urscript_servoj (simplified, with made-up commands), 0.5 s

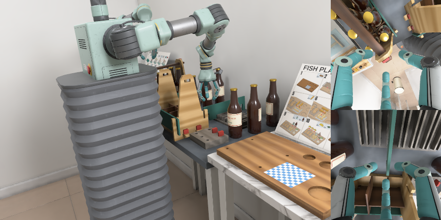R joints 99 4 -125 85 -95 67 -8, 504 1 133, 0 -1 -100, -44 -90 0, 42, tips 0 -29 146, 25 15 147, -25 15 146. L joints 106 70 -85 130 -116 125 -72, 347 320 348, 0 -3 -100, 0 -100 3, 63, tips 0 39 147, 34 -20 147, -34 -20 147. Torso joints 492. Base. Camera -257 -1132 538, 39 86 -31, 89 -44 -11
right: servoj([1.7286, 0.0725, -2.1877, 1.4830, -1.6501, 1.1676, -0.1467])
right: rq_move(179)
right: set_thumb([0.000, -0.029, 0.146])
right: set_index([0.025, 0.015, 0.147])
right: set_middle([-0.025, 0.015, 0.146])
left: servoj([1.8468, 1.2171, -1.4817, 2.2637, -2.0250, 2.1767, -1.2491])
left: rq_move(143)
left: set_thumb([0.000, 0.039, 0.147])
left: set_index([0.034, -0.020, 0.147])
left: set_middle([-0.034, -0.020, 0.147])
set_torso([0.492])
set_base([0.000, 0.000, 0.0000])

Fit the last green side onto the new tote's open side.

right: servoj([1.6149, -0.0075, -2.1771, 1.0072, -1.5338, 1.2814, -0.9637])
right: set_thumb([0.000, -0.030, 0.146])
right: set_middle([-0.026, 0.015, 0.146])
left: servoj([1.8471, 1.2175, -1.4814, 2.2645, -2.0244, 2.1768, -1.2487])
left: set_thumb([0.000, 0.040, 0.146])
left: set_index([0.035, -0.020, 0.147])
left: set_middle([-0.035, -0.020, 0.147])
set_base([0.000, 0.000, -0.0003])
